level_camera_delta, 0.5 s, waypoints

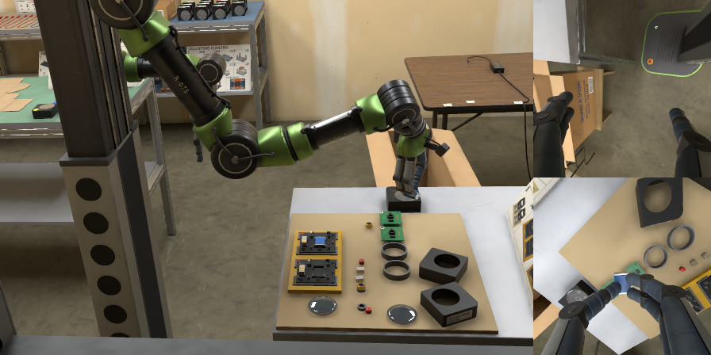R 285 690 1281, 1 100 1, -66 1 -75, 6, tips 0 -10 145, 12 13 146, -12 13 147. L -171 731 1646, 33 94 -4, -94 34 11, 126, tips 0 75 145, 12 -74 147, -12 -74 147. Base. Camera 1762, -3 45 89, 100 6 0

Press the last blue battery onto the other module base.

R347547398499574501494t500514493i500489495m500488495 L500500500500500500500 B500500500
